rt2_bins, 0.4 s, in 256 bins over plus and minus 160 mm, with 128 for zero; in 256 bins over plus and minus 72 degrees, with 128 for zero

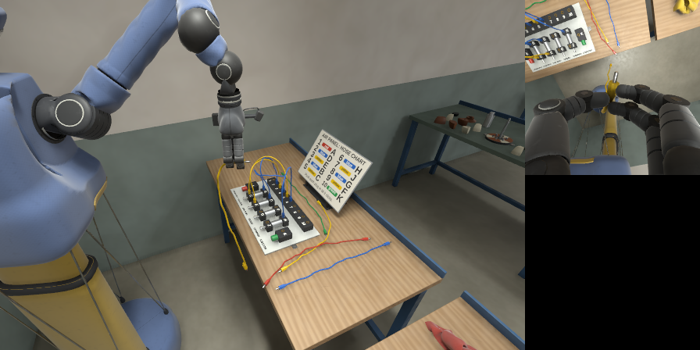R -137 -740 1441, -1 -1 -100, -100 4 1, 2, tips 0 -16 159, 15 14 160, -15 3 161. Base. Camera -796 -772 1847, 82 -6 -57, -8 -100 -2

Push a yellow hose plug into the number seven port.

0 127 129 128 128 128 128 255 128 128 128 128 128 128 128 128 128 128 128 128
